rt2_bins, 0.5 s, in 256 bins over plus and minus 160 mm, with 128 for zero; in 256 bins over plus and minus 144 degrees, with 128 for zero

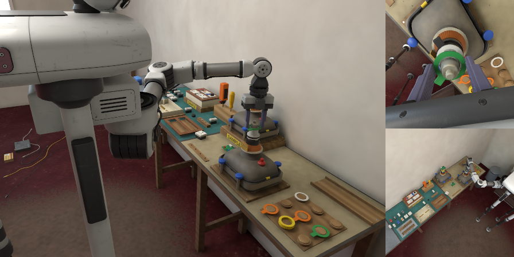R 753 133 1029, -1 -2 -100, 92 -39 0, 49. Base. Camera 92 -627 1470, 41 80 -43, 89 -45 2

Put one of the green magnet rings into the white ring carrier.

0 128 128 123 128 128 111 167 128 128 128
